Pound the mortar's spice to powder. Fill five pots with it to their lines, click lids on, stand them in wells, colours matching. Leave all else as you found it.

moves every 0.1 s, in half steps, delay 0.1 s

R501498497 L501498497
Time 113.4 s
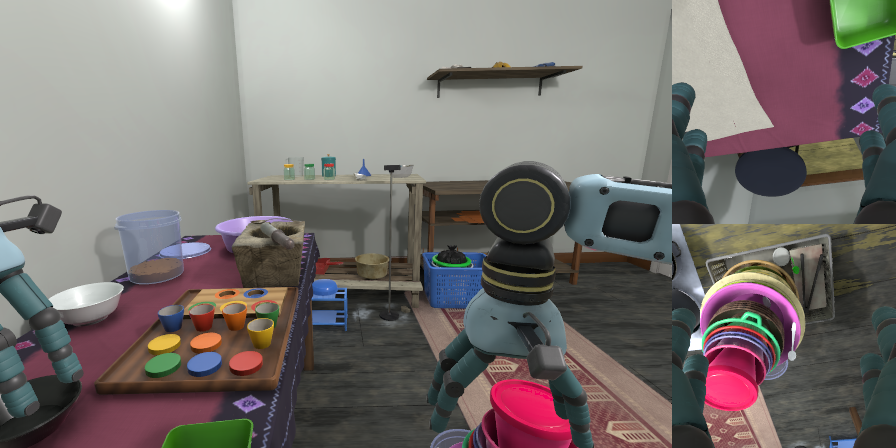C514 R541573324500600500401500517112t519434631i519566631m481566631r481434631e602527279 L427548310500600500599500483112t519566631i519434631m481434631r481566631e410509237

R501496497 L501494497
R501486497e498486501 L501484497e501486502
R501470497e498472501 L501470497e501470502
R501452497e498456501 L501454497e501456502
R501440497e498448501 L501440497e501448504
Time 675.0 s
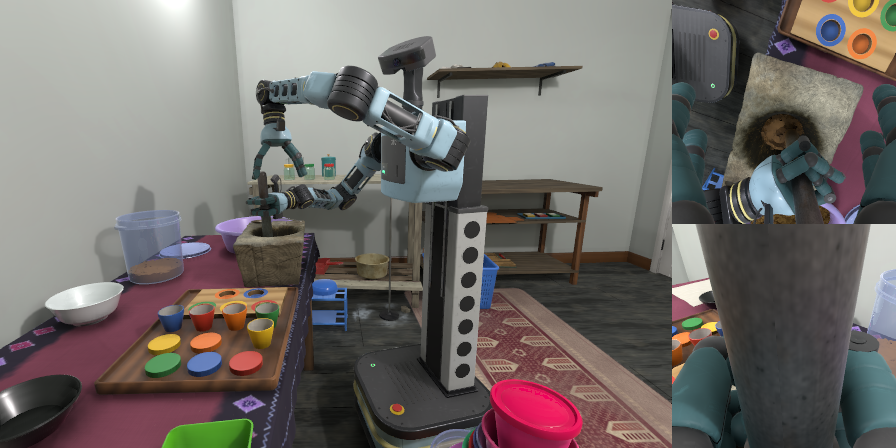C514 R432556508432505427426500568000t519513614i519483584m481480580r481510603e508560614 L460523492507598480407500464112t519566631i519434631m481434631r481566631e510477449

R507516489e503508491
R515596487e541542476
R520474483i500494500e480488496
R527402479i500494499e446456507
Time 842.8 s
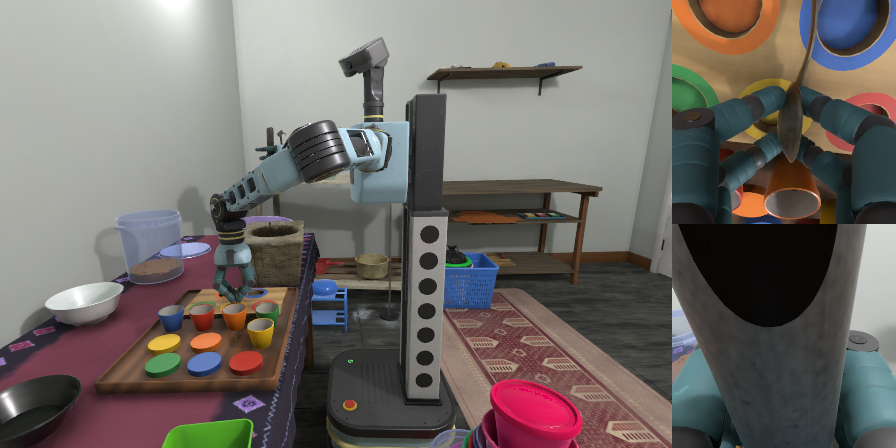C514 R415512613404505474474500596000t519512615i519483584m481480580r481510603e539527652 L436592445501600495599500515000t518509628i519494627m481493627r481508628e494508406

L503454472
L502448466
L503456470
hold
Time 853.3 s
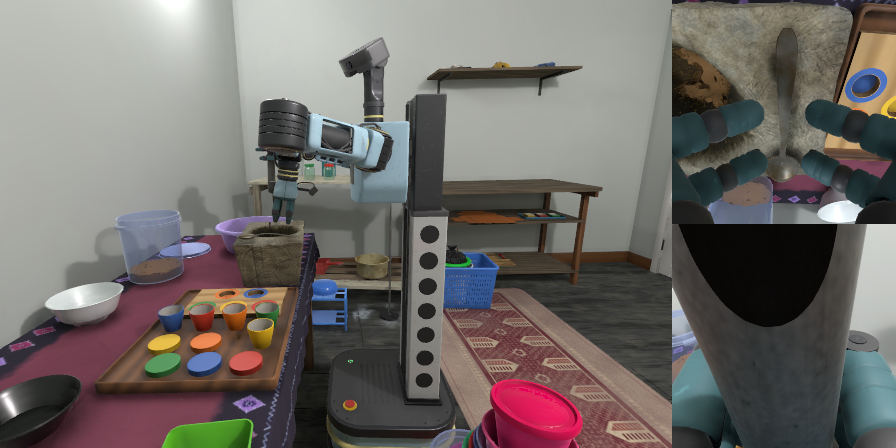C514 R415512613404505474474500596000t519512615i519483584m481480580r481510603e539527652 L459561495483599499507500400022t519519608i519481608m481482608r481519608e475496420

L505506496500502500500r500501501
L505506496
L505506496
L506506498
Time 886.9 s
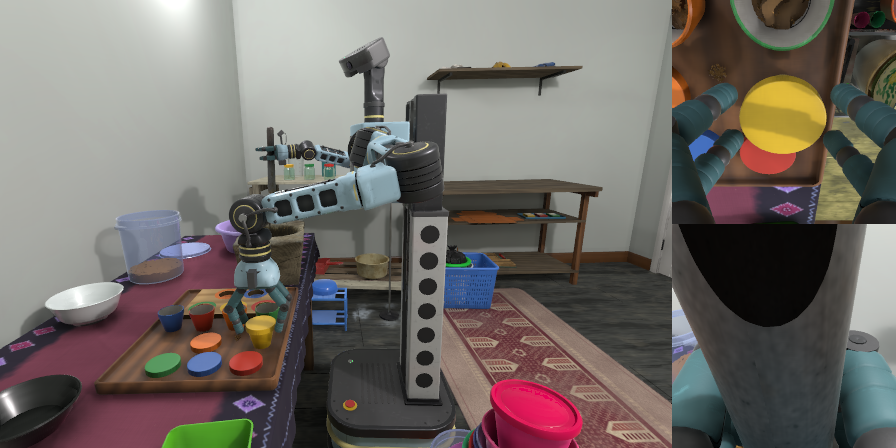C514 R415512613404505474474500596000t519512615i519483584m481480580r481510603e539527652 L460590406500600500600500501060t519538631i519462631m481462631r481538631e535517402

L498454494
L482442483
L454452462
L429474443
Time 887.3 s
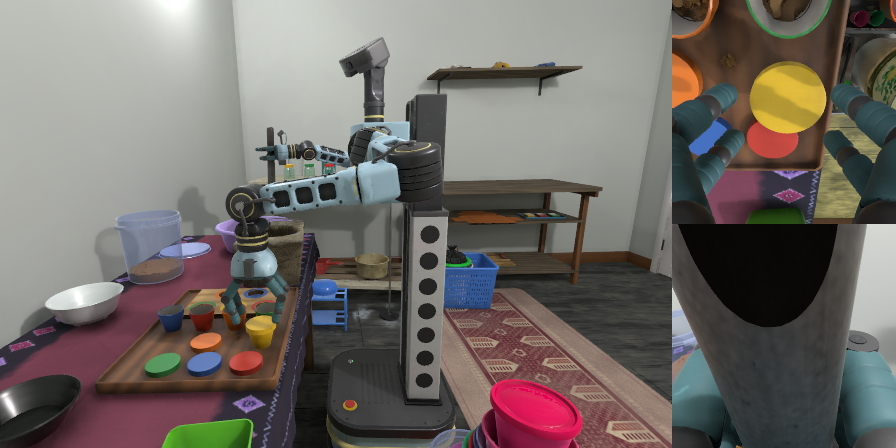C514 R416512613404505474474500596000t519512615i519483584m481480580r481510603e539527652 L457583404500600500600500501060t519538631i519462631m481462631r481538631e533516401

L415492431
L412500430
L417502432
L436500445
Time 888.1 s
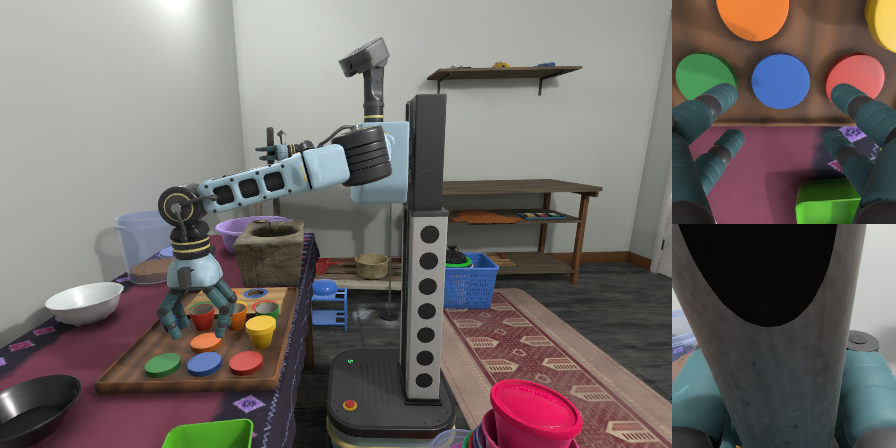C514 R415512613404505474474500596000t519512615i519483584m481480580r481510603e539527652 L438582388500600500600500501060t519538631i519462631m481462631r481538631e512510401

hold
L501522497
L501544497
L502562499
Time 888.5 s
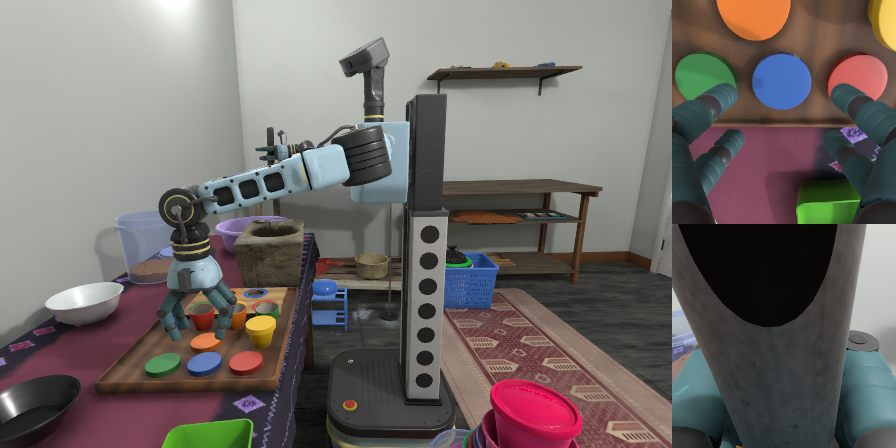C514 R415512613404505474474500596000t519512615i519483584m481480580r481510603e539527652 L438585388500600500600500501060t519538631i519462631m481462631r481538631e511510401

L504566499
L504566499
L504564499
L502546499
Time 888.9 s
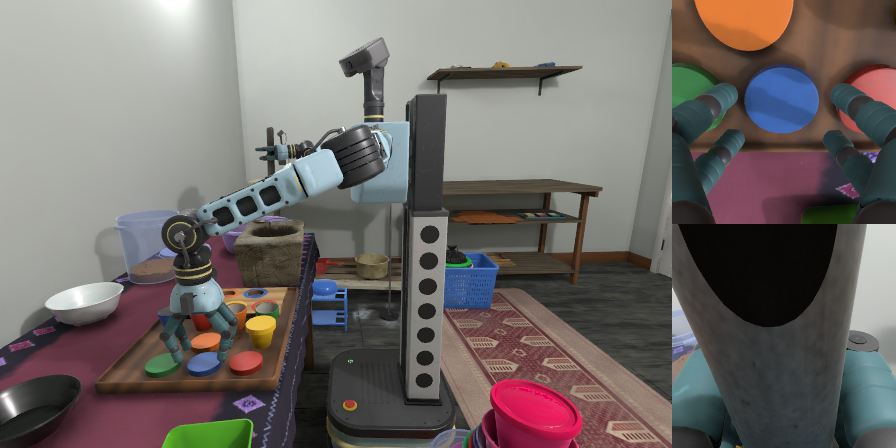C514 R415512613404505474474500596000t519512615i519483584m481480580r481510603e539527652 L438596388501600500600499501060t519538631i519462631m481462631r481538631e507510402

L502524499
hold
hold
hold
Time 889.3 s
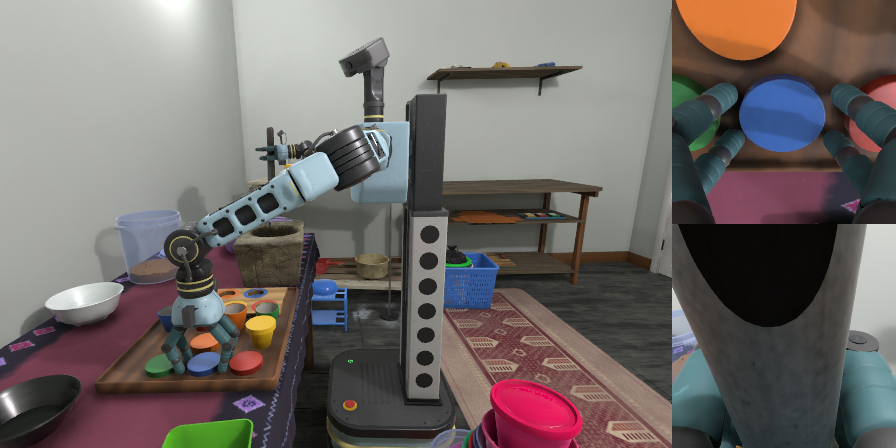C514 R415512613404505474474500596000t519512615i519483584m481480580r481510603e539527652 L437599388500600500600500501060t519538631i519462631m481462631r481538631e505511402

Lt500488500i500512500m500512500r500488500
hold
Lt500488500i500512500m500512500r500488500
Lt500497500i500505500m500501500r500495500
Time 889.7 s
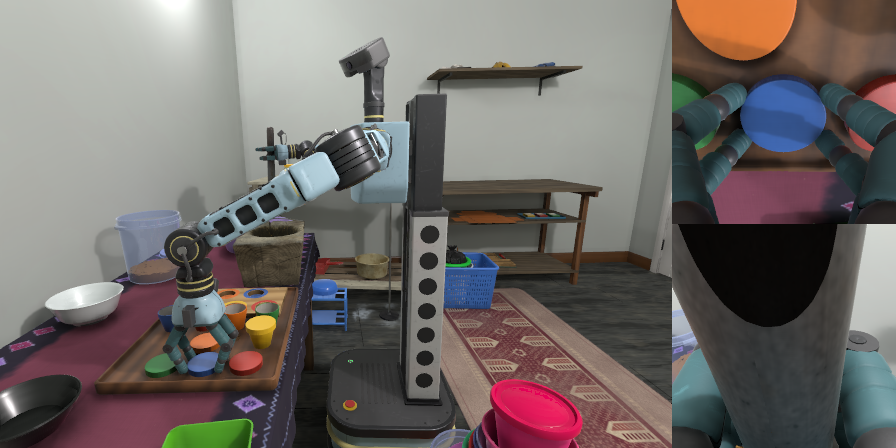C514 R415512613404505474474500596000t519512615i519483584m481480580r481510603e539527652 L437599389500600500600500501045t519530631i519468631m481469632r481530631e506511402

Lt500497499i500506499m500506499r500495499
Lt500494498i500511497m500512497r500490497
Lt500491497i500515496m500516496r500486496
Lr500487497
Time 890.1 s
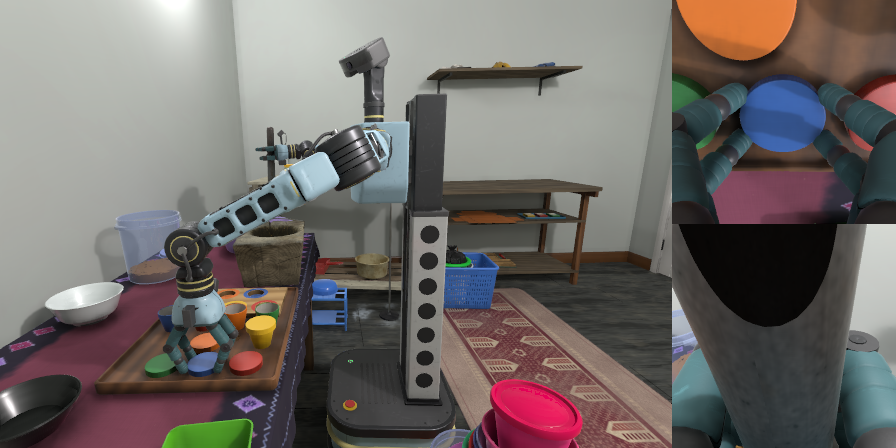C514 R415512613404505474474500596000t519512615i519483584m481480580r481510603e539527652 L437599388500600500600500501044t519529631i519469631m481469631r481529631e506511402

Lt499492498i500514497
Lm500514497
hold
hold
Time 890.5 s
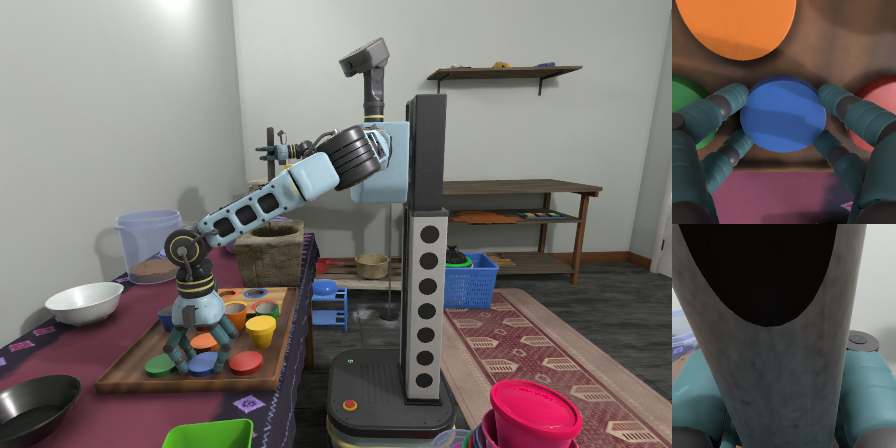C514 R415512613404505474474500596000t519512615i519483584m481480580r481510603e539527652 L437599388500600500600500501043t519529630i519470631m481470631r481529631e506511402

L504490499
L504470499
L502440499
L500412500
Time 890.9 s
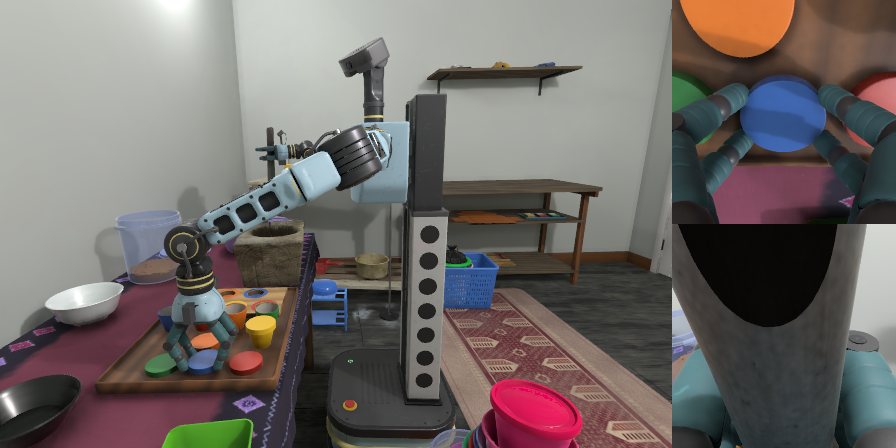C514 R415512613404505474474500596000t519512615i519483584m481480580r481510603e539527652 L438595388500600500600500501043t519529630i519470631m481470631r481529631e508510402

L494408508500492500500
L482426523500478500500
L468454538500466500500
L458474547500458500500
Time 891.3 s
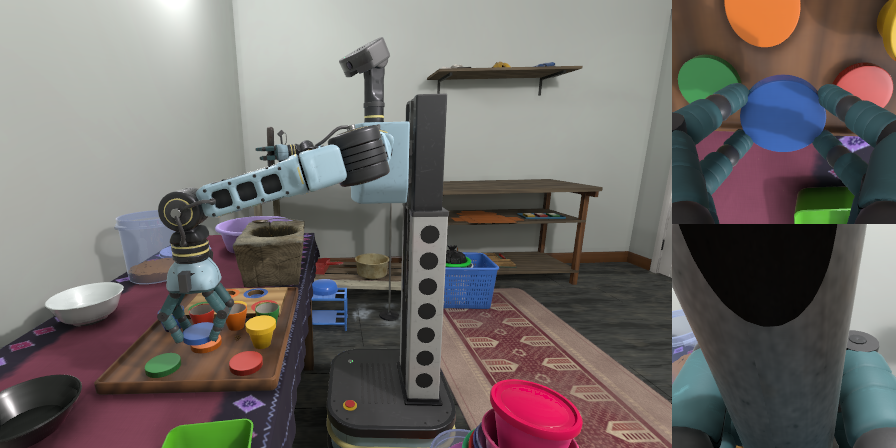C514 R415512613404505474474500596000t519512615i519483584m481480580r481510603e539527652 L435582391500600500599500510043t519529630i519470631m481470631r481529631e509509401

L456488552500454500500
L456492554500452500500
L458492553501452502500
L458492551501452502500
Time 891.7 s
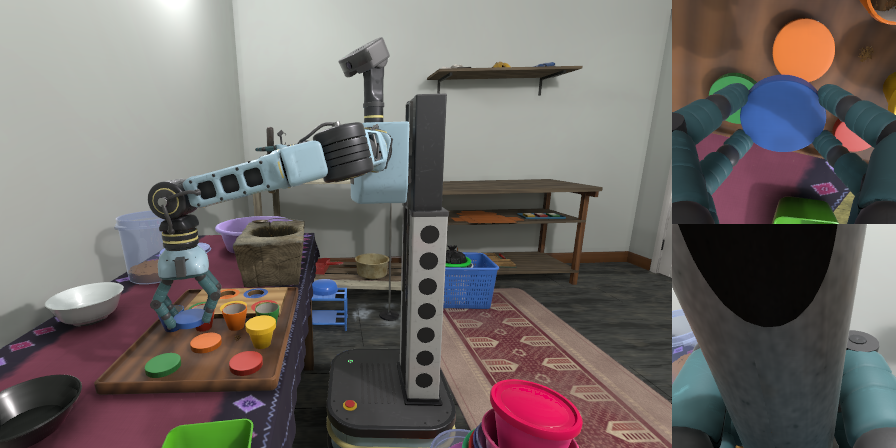C514 R415512613404505474474500596000t519512615i519483584m481480580r481510603e539527652 L427581400500600499593500536043t519529630i519470631m481470631r481529631e502508403

L458492551503454501500
L456494552503454501500
L456492552501452502500
L456492552500452500500
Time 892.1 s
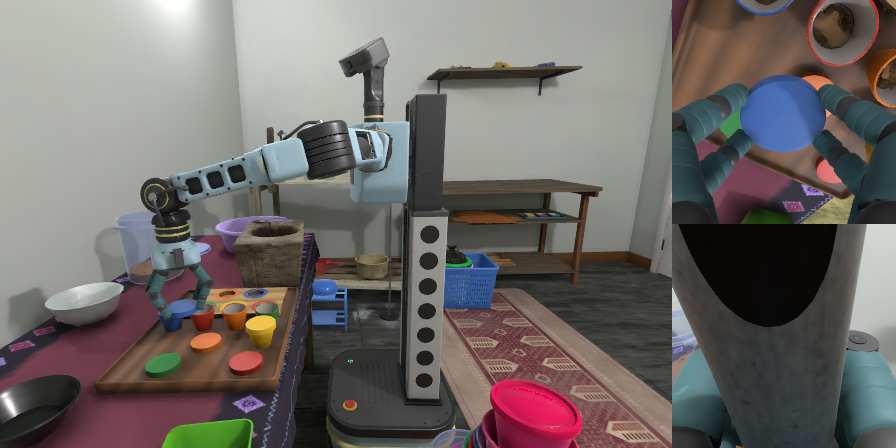C514 R415512613404505474474500596000t519512615i519483584m481480580r481510603e539527652 L419580409500600500580500560043t519529630i519470631m481470631r481529631e494507406

L458492551500452500500
L458494551500454500500
L458494551501454502500e449490531
L456492552501454502500
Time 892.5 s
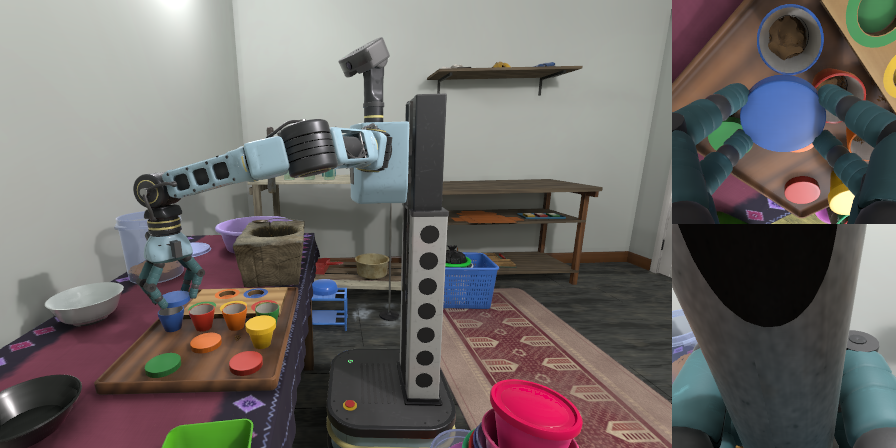C514 R415512613404505474474500596000t519512615i519483584m481480580r481510603e539527652 L412579418501600500561500579043t519529630i519470631m481470631r481529631e486506410

L464492543501460502500
hold
hold
L501498502
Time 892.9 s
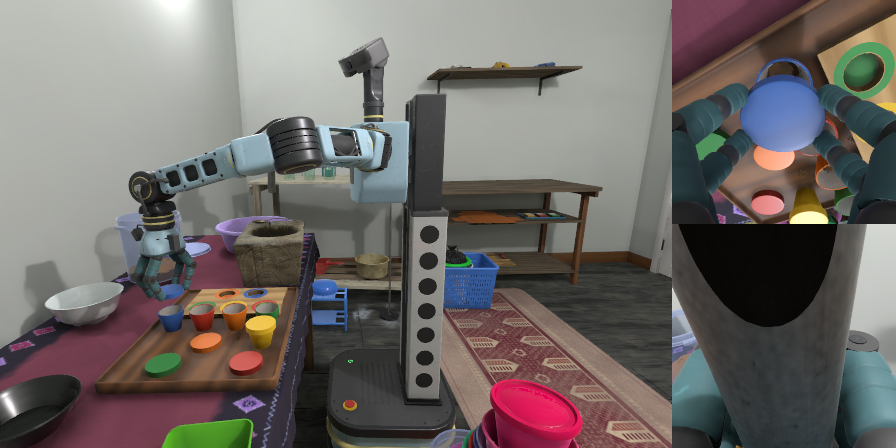C514 R415512613404505474474500596000t519512615i519483584m481480580r481510603e539527652 L407578423500600500547500589043t519529630i519470631m481470631r481529631e481505414

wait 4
L503498497
hold
hold
L501526497
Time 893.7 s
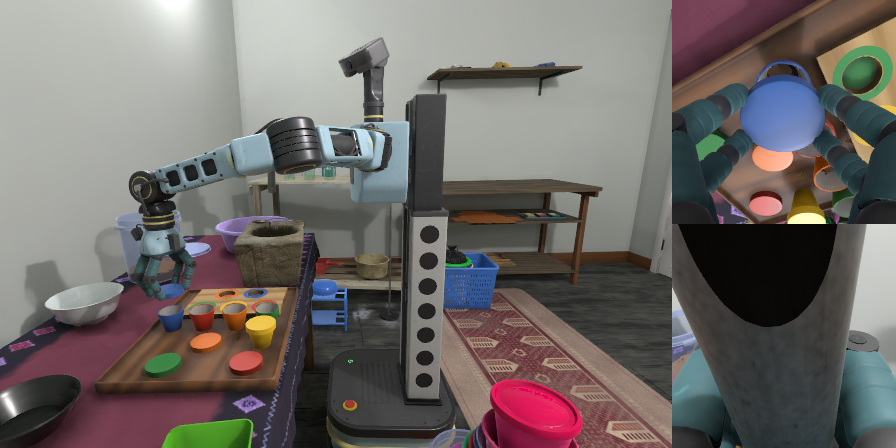C514 R415512613404505474474500596000t519512615i519483584m481480580r481510603e539527652 L407578423500600500547500589043t519529630i519470631m481470631r481529631e481505414

L501550497
L501558497
L501548497
L503536497
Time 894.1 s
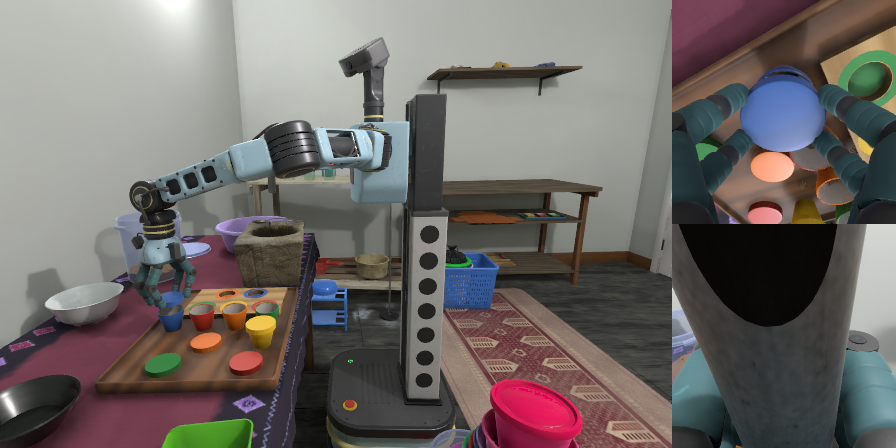C514 R415512613404505474474500596000t519512615i519483584m481480580r481510603e539527652 L406585423500600500546500589043t519529630i519470631m481470631r481529631e479508415

L504526499
L504518499
hold
hold
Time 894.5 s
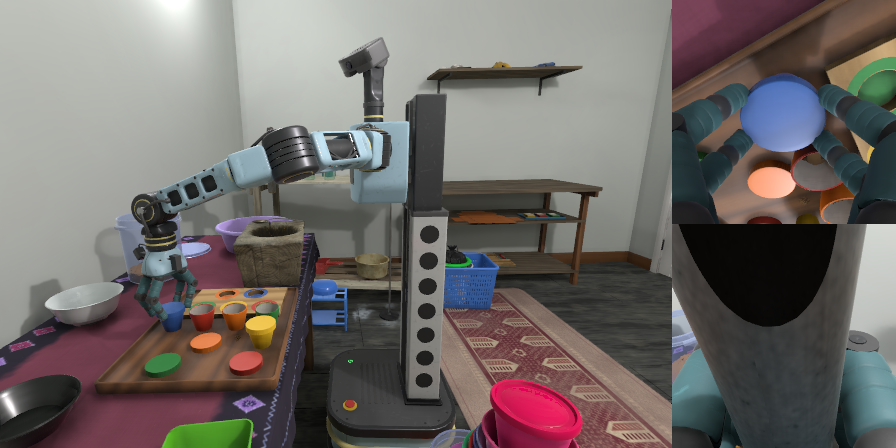C514 R415512613404505474474500596000t519512615i519483584m481480580r481510603e539527652 L406589423500600500547500589043t519529630i519470631m481470631r481529631e479509415

hold
Lt500493499i499512497m499513497r499488497
Lt500497500i500505499m500506499r500495499
Lt500501500i500499500m500499500r500501500
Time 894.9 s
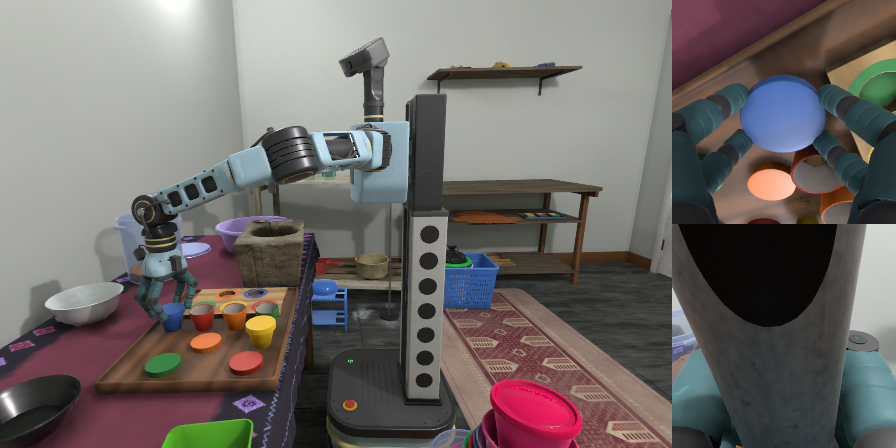C514 R415512613404505474474500596000t519512615i519483584m481480580r481510603e539527652 L406589423500600500547500589044t519529630i519470631m481470631r481529631e479509415

Lt500502500i500497500m500497500r500503500
Lt500504500i500495500m500495500r500504500
Lt500507500i500493500m500493500r500507500
Lt500507500r500507500
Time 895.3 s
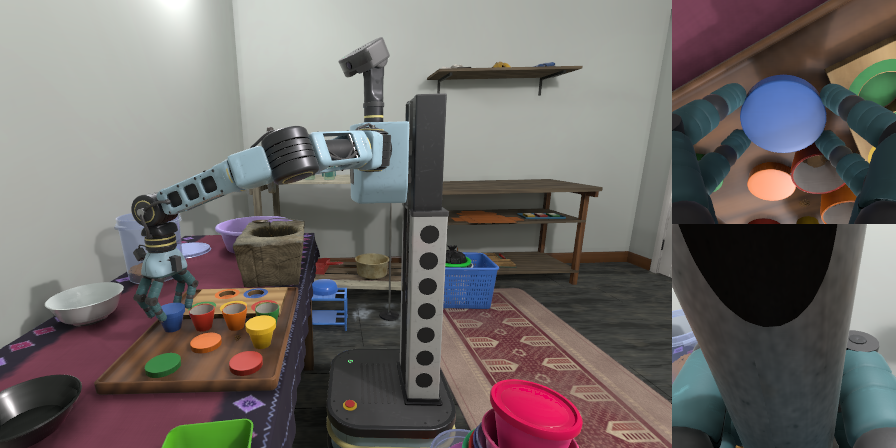C514 R415512613404505474474500596000t519512615i519483584m481480580r481510603e539527652 L406590423500600500547500589050t519532631i519466631m481466631r481532631e479509415

Li500497500m500497500r500505500
Lt500502500r500502500
hold
hold
L503478497
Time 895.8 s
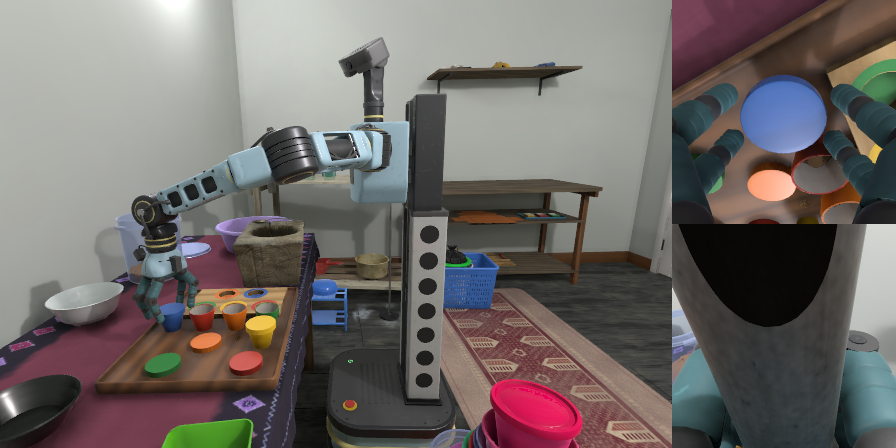C514 R415512613404505474474500596000t519512615i519483584m481480580r481510603e539527652 L406590423500600500547500589060t519538631i519462631m481462631r481538631e479509415

L504448494500502500500
L508440480500512500500
L516454465500526500500
L521476449500536500500e519488488
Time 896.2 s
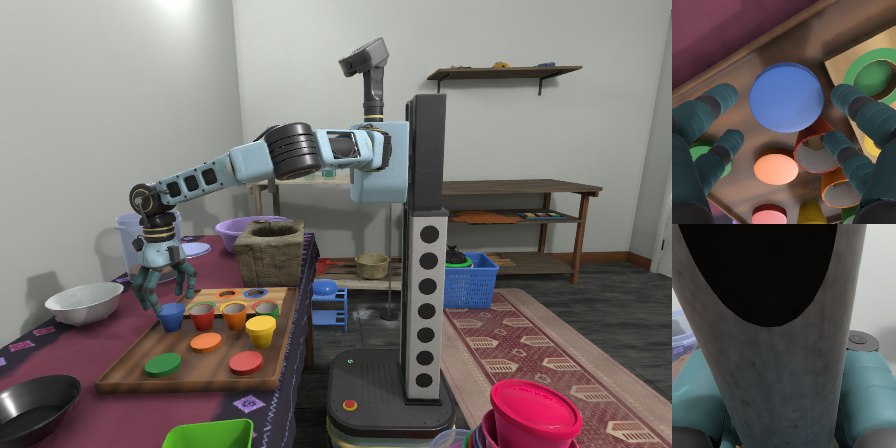C514 R415512613404505474474500596000t519512615i519483584m481480580r481510603e539527652 L407582421500600500551500586060t519538631i519462631m481462631r481538631e481507413

L523490442500542500500
L524496438500544500500
L524500438500544500500
L524500438500544500500
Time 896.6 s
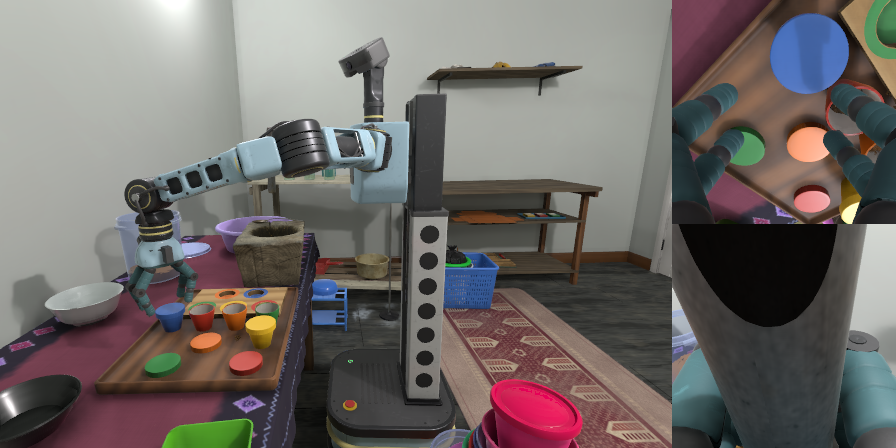C514 R415512613404505474474500596000t519512615i519483584m481480580r481510603e539527652 L411581411500600500571500571060t519538631i519462631m481462631r481538631e485506411

L524502438500544500500
L524502438500544500500
L525502440500544500500
L525500440500544500500
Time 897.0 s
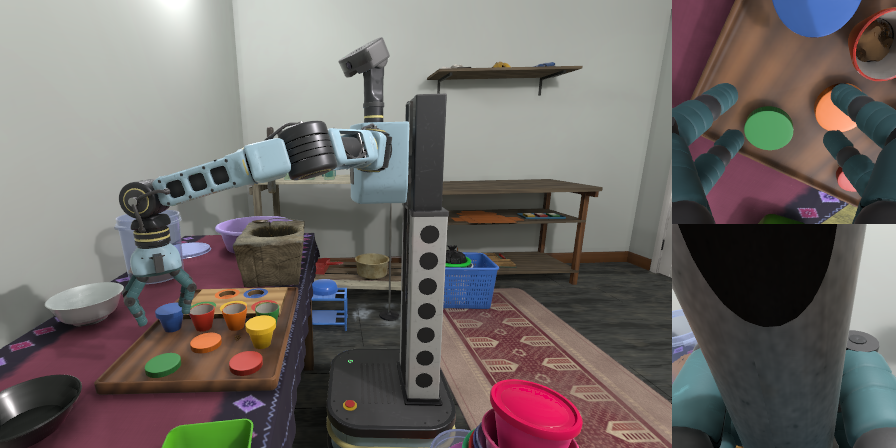C514 R415512613404505474474500596000t519512615i519483584m481480580r481510603e539527652 L414581401500600500586500551060t519538631i519462631m481462631r481538631e488507409

L523500440500546500500
L524500438500546500500
L523502440500544500500
L518500452498534501500
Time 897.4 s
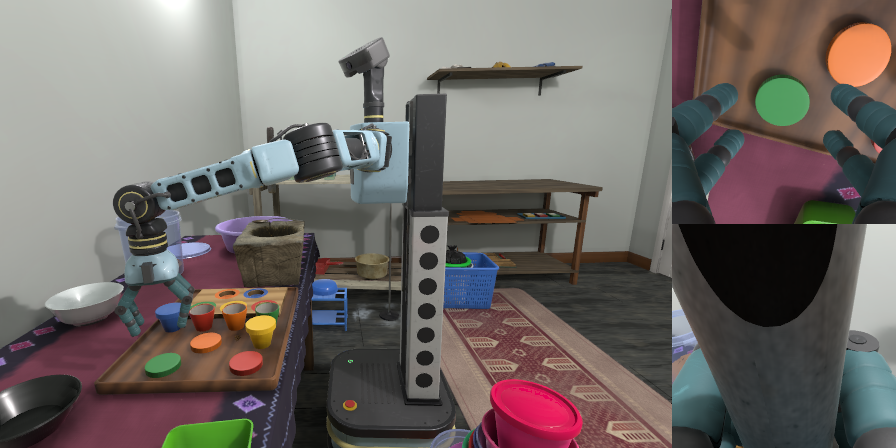C514 R415512613404505474474500596000t519512615i519483584m481480580r481510603e539527652 L417582392500600501596500527060t519538631i519462631m481462631r481538631e490508408

L512500471498520501500
hold
hold
hold
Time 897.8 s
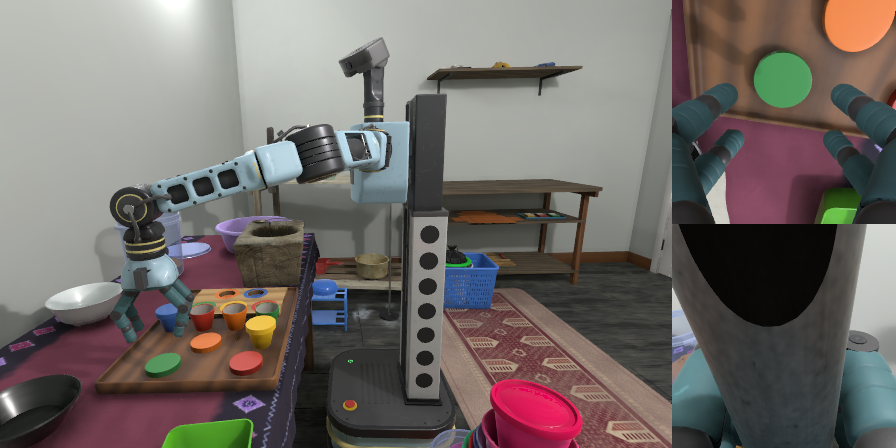C514 R415512613404505474474500596000t519512615i519483584m481480580r481510603e539527652 L418582388500600500598500518060t519538631i519462631m481462631r481538631e491509407

L504520499
L504542499
L502562499
L500566500
L502568499
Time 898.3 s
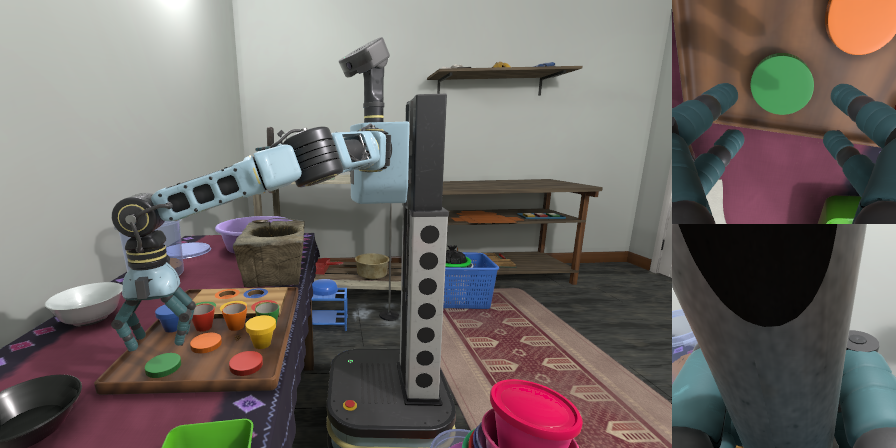C514 R415512613404505474474500596000t519512615i519483584m481480580r481510603e539527652 L418589388500600500598500518060t519538631i519462631m481462631r481538631e489512409

L502564499e472520517
L504546499
hold
hold
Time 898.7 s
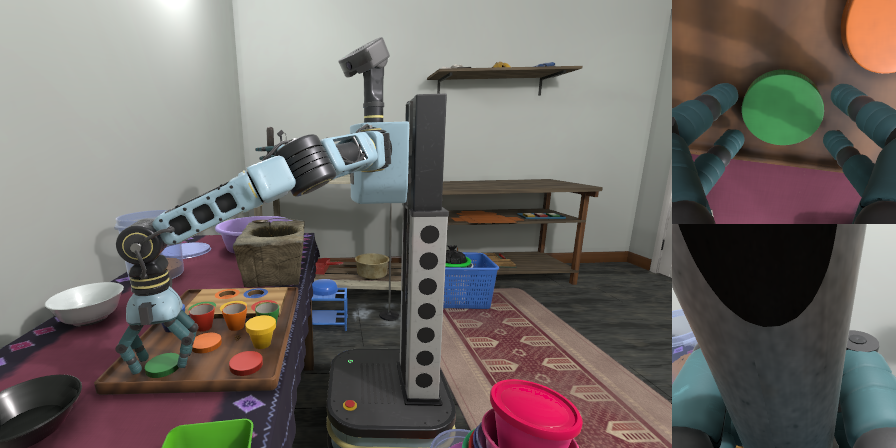C514 R415512613404505474474500596000t519512615i519483584m481480580r481510603e539527652 L418598388500600500598500518060t519538631i519462631m481462631r481538631e486514411

hold
hold
hold
hold
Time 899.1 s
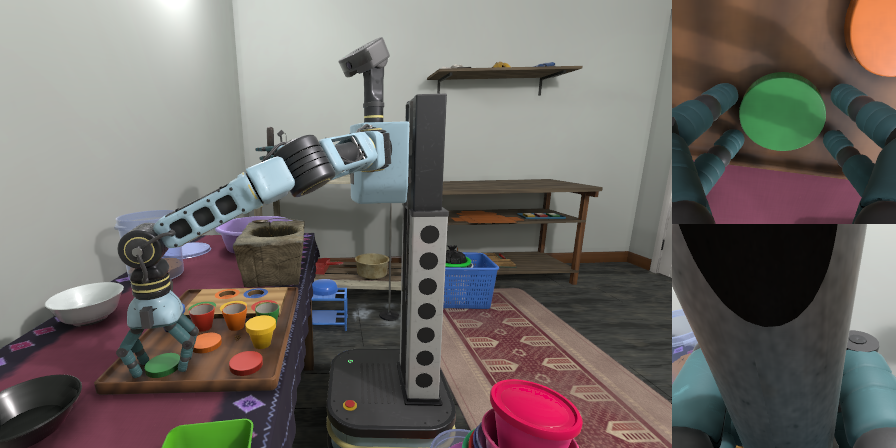C514 R415512613404505474474500596000t519512615i519483584m481480580r481510603e539527652 L418599388500600500598500518060t519538631i519462631m481462631r481538631e486514411

L503498501
hold
hold
L502498499
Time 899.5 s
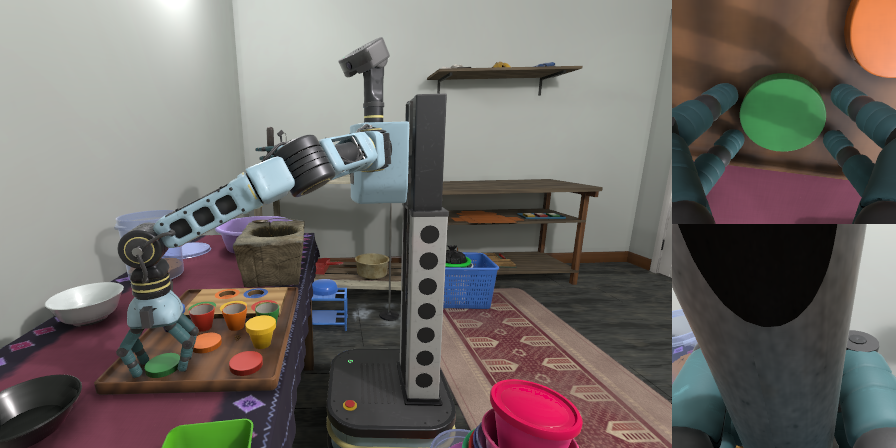C514 R415512613404505474474500596000t519512615i519483584m481480580r481510603e539527652 L418599388500600500598500518060t519538631i519462631m481462631r481538631e486514411

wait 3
Lt500488500i500512500m500512500r500488500
hold
Lt500488500i500512500m500512500r500488500
Lt500497500i500502500m500502500r500498500
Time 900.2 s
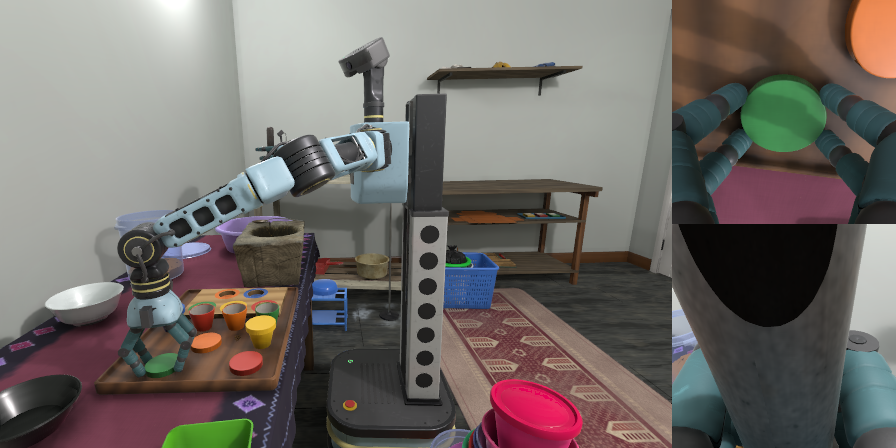C514 R415512613404505474474500596000t519512615i519483584m481480580r481510603e539527652 L418599388500600500598500518045t519530631i519469631m481469632r481530631e486514411

Li500506499m500506499r500495499
Lt500494498i500512497m500512497r500489497
Lt500492498i500515497m500515496r500486497
Lr500487497
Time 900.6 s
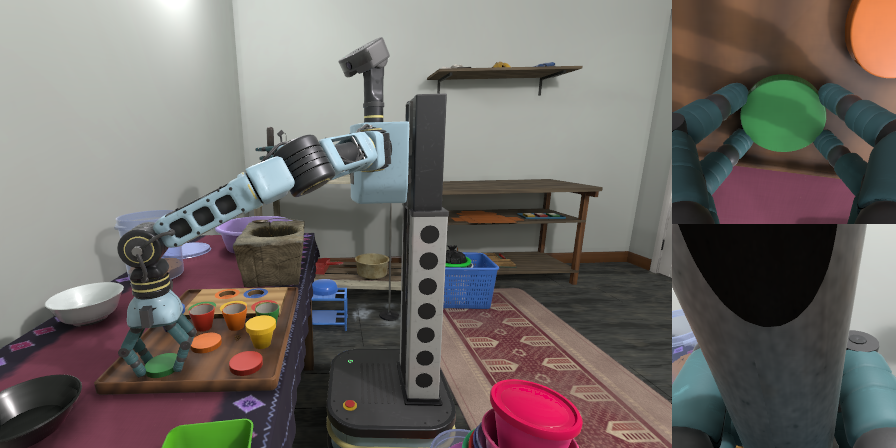C514 R415512613404505474474500596000t519512615i519483584m481480580r481510603e539527652 L418599388500600500598500518044t519529631i519470631m481470631r481530631e486514411

hold
Li500513497m500513497
hold
hold
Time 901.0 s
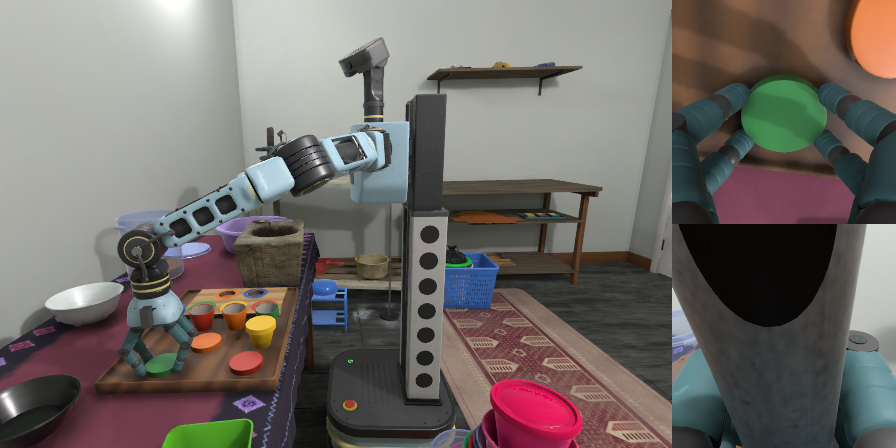C514 R415512613404505474474500596000t519512615i519483584m481480580r481510603e539527652 L418599388500600500598500518043t519529631i519470631m481470631r481530631e486514411

L504488499
L504468499
L504438499
L506408500
L522404516500502500500
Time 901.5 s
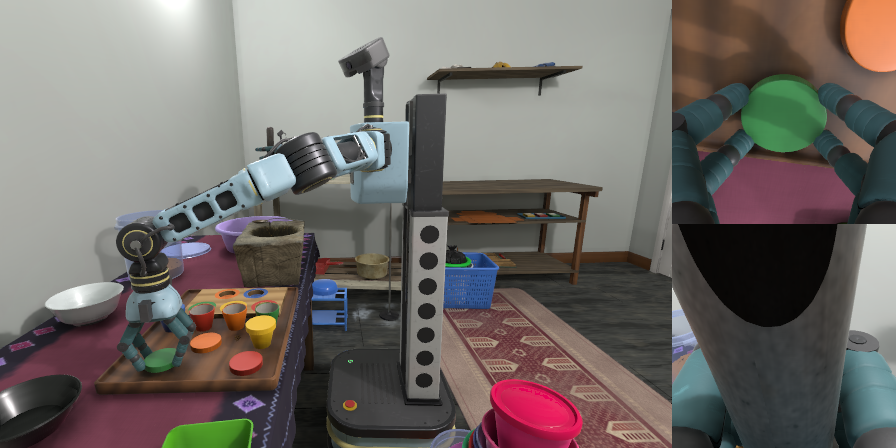C514 R415512613404505474474500596000t519512615i519483584m481480580r481510603e539527652 L418593388500600500598500518043t519529631i519470631m481470631r481530631e489511409

L553426542502506499500
L580454567502510499500
L599474579502512499500
L605484586502512499500
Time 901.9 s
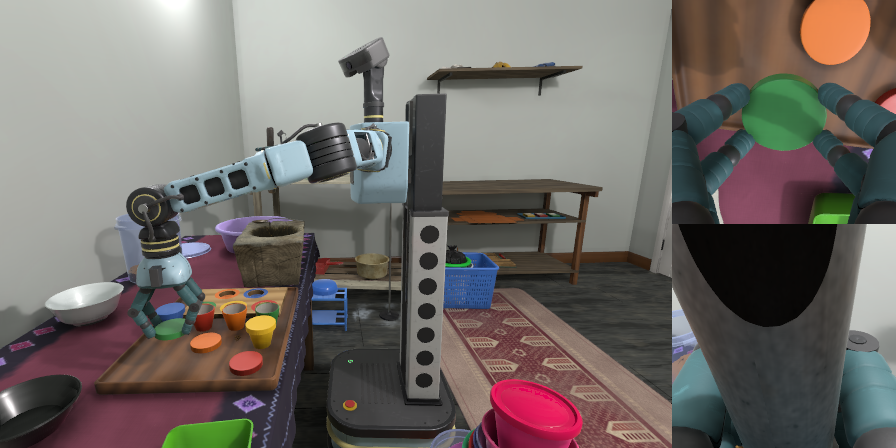C514 R415512613404505474474500596000t519512615i519483584m481480580r481510603e539527652 L426581395500600500599500515043t520529631i519470631m481471631r481530631e504509402

L606488588502512499500
L607488590502512499500
L609490589501512497500
L606490588501512497500e587522502
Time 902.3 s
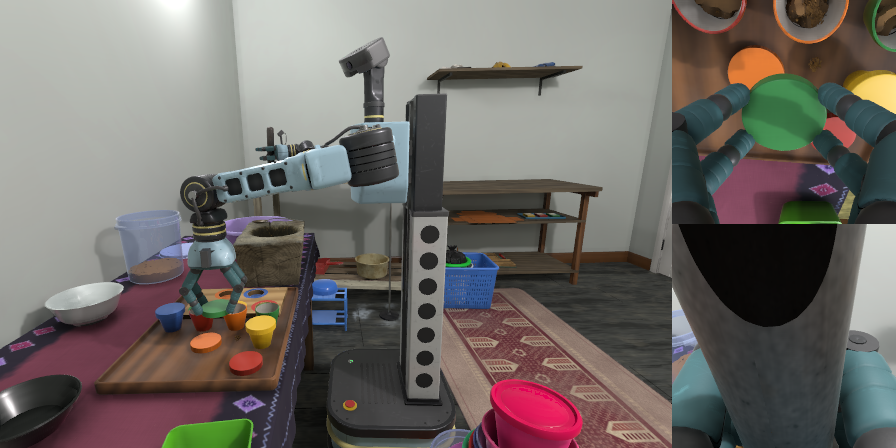C514 R415512613404505474474500596000t519512615i519483584m481480580r481510603e539527652 L443579410499600499600501508043t520529631i519470631m481471631r481530631e521511400

L602492583501512497500e579520504
L582492566504510499500
L553496540
hold
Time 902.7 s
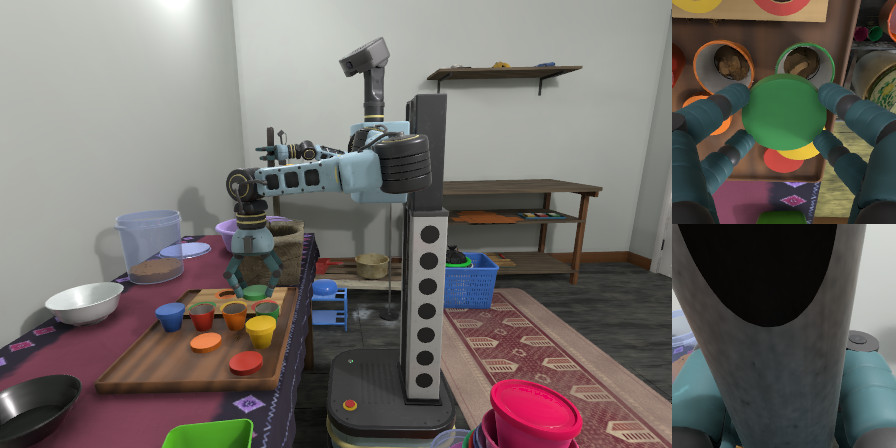C514 R415512613404505474474500596000t519512615i519483584m481480580r481510603e539527652 L458577422499600499600501502043t520529631i519470631m481471631r481530631e532514401

L510502505
hold
hold
hold
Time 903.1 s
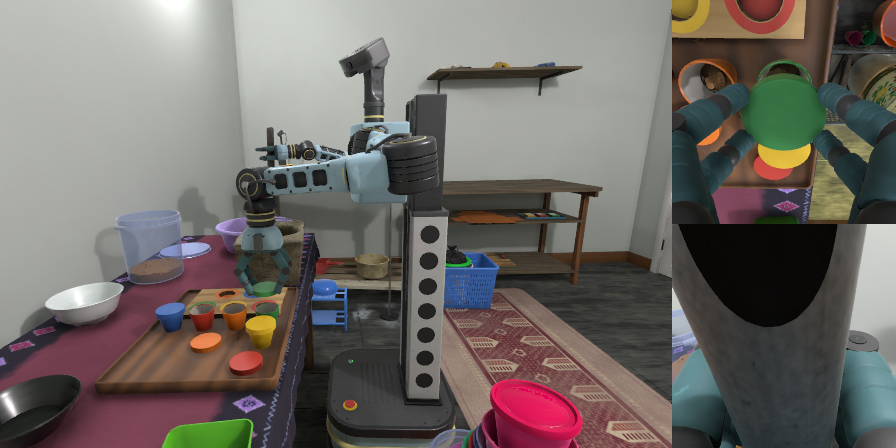C514 R415512613404505474474500596000t519512615i519483584m481480580r481510603e539527652 L460578424500600500600500501043t520529631i519470631m481471631r481530631e533514401

hold
hold
L503500497
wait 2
L504528499
L504552499
L503560497
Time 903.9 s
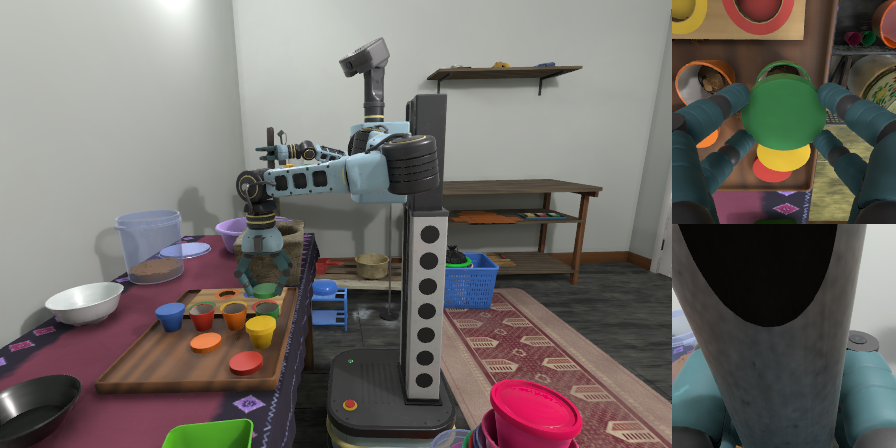C514 R415512613404505474474500596000t519512615i519483584m481480580r481510603e539527652 L460581424500600500600500501043t520529631i519470631m481471631r481530631e532514401

L503548497
L501536497
L504528499
L504518499
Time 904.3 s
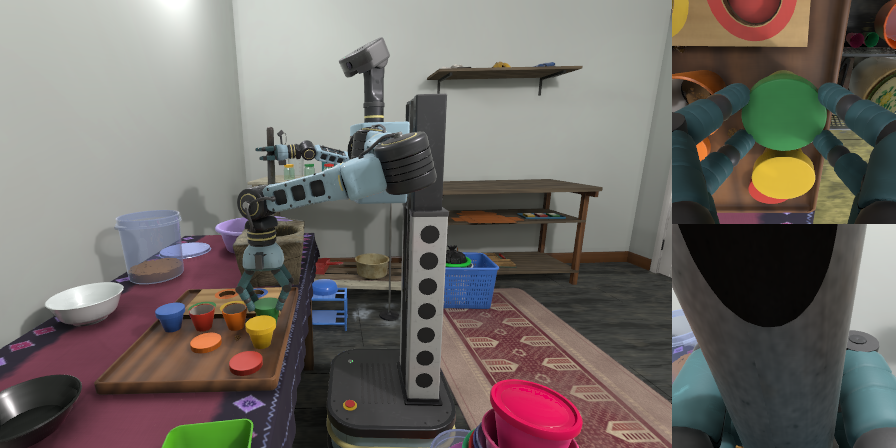C514 R415512613404505474474500596000t519512615i519483584m481480580r481510603e539527652 L460589424500600500600500501043t520529631i519470631m481471631r481530631e530513400

hold
Lt499492498i501512497m501512497r501487497
Li501512497m501512497r501487497
Li501512497m501512497r501487497
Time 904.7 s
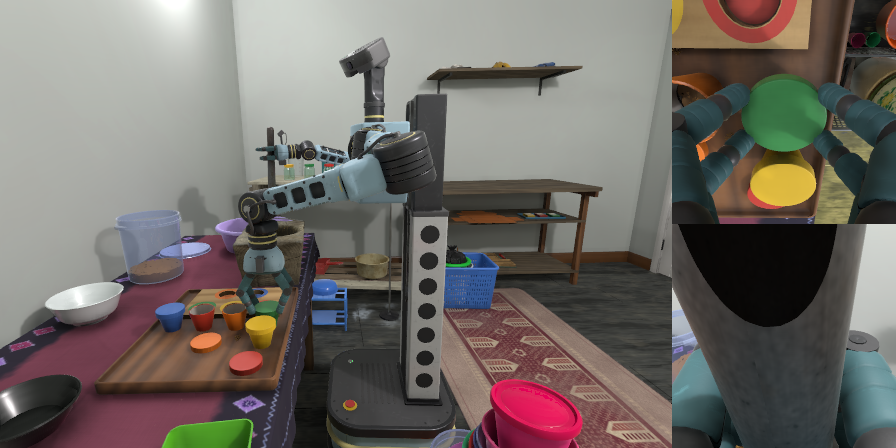C514 R415512613404505474474500596000t519512615i519483584m481480580r481510603e539527652 L460589424500600500600500501043t519529630i519470631m481470631r481529631e530513400

Li501513498m501513498r501487498
Lt500496499i501506499m501506499r501494499
Lt501500500i500500501m500501500r500501500
Lt500502500i500498500m500498500r500502500
